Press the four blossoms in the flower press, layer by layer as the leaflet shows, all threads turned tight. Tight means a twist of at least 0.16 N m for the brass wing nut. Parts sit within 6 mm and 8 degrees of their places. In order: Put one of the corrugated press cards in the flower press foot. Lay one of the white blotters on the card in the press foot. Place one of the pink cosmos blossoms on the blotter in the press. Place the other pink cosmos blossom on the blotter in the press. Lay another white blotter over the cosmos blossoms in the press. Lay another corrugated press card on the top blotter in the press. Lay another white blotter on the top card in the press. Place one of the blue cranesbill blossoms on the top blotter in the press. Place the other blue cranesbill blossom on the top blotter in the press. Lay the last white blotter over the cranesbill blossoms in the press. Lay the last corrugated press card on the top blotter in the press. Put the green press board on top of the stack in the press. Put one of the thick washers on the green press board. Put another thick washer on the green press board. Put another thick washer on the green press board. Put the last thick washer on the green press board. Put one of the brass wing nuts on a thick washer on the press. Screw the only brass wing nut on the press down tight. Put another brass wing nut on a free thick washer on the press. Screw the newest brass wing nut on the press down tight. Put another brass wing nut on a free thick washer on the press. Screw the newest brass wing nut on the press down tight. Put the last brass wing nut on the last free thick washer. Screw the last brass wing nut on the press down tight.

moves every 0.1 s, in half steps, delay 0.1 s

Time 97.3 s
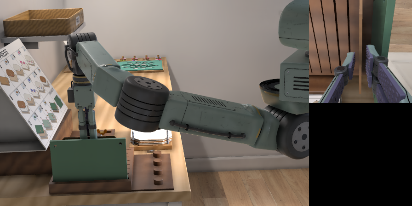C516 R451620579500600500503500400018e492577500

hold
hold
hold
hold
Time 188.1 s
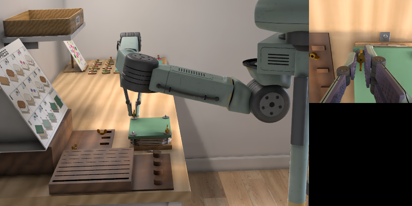C516 R475636689500600501600500498013e486583599

R499506502499594502500
R499506502499596502500
R499504502500596500500
R499504502500588500500
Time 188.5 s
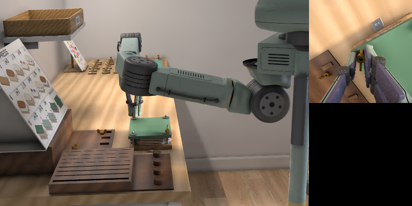C516 R475636689499600500583501444012e486585600

R499500502500558500500
R499494502
hold
hold
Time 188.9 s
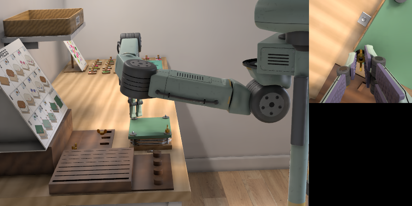C516 R475636689500600500553500415012e485586600

R499494502500502500510
R499494502500502500507
hold
hold
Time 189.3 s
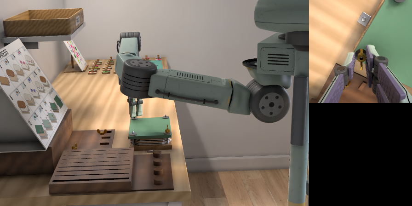C516 R475635689500600500552500415020e485586600

R497498498
R490492493
R476492486
R460496477
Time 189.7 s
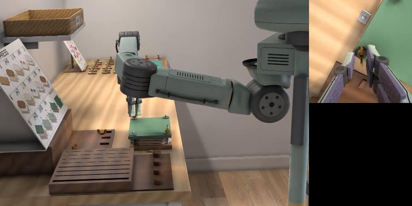C516 R474634688500600500552500415020e485586600

R461500490500494500480
R479500520500486500500
R512500547500480500500
R539500560502478501500
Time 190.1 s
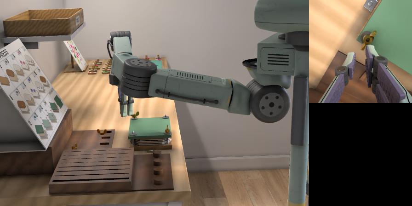C516 R468634688501600499558499418014e485586600

R558500549502476501500e502500536
R565502525502476501500
R552500494502476501500
R532500466500478500500
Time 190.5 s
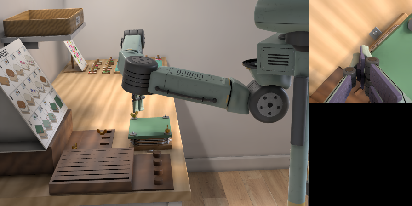C516 R480634696499600500572501431000e486585606

R509500448501478498500
R481500436501476498500
R458500440499476497500
R445500456498478499500
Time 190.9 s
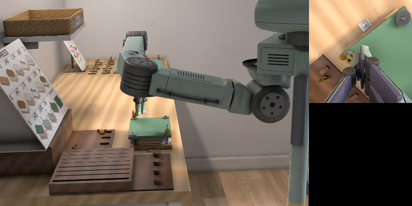C516 R479634686500600501581501442000e486584597

R443500481498476499500
R454500515500478500500
R475500544500478500500
R495500564501478503500
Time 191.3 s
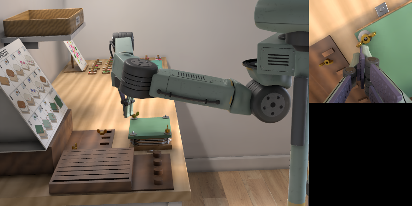C516 R469634684501600500590500456000e486585594

R519502568501478503500
R538500562500478500500
R546500536500478500500
R550500508502476501500
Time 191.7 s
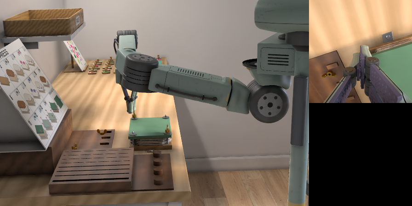C516 R473634697500600500596500472000e486584607

R544502474502476501500
R528500444501478498500
R505500428499478497500
R483500428499478497500
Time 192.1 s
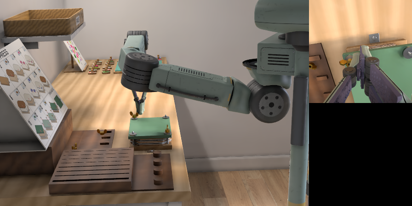C516 R481634690499600501599501488000e486582601

R467500446498476499500
R454500471500476500500
R453500505500478500500
R458500537500478500500
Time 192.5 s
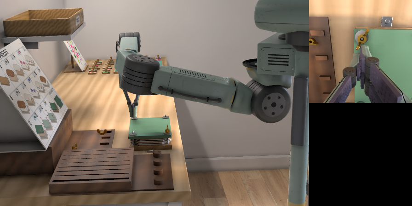C516 R474634681500600501600500505000e487581591

R471500560500478500500
R487500576499476502500
R514502565499476502500
R533500544502478501500
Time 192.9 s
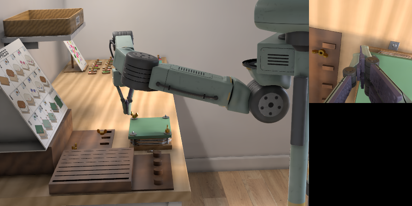C516 R469634693500600500598500522000e486581603

R544500513502478501500
R553500483502478501500e499496473
R548500455500478500500
R533500433501478498500
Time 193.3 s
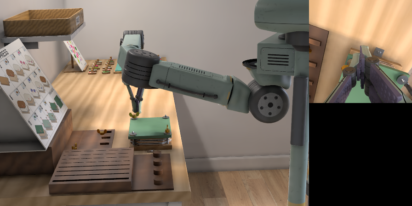C516 R478634694499600501593501538000e487580605

R509500434501476498500
R486500442498476499500
R465500469498478499500
R451500498498478499500
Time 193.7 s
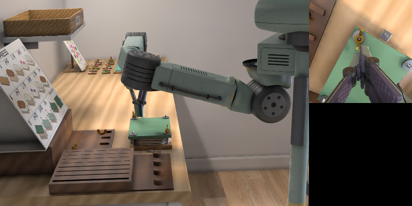C516 R479634682499600501585500553000e487579592

R440502524500476500500
R446502551500476500500
R464502563500478500500
R493500560499478502500
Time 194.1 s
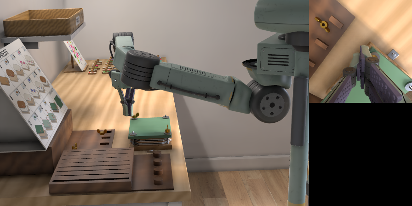C516 R468635688500600500575500567000e487579597

R518498544501478503500
R544500525503478502500
R562500498502478501500
R566500470500476500500
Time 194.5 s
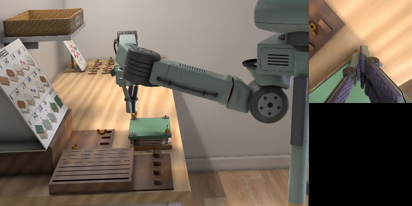C516 R473635695499600501563500578000e487578606

R552500456501476498500
R525500452501478498500
R509500462498482499524
R501500481
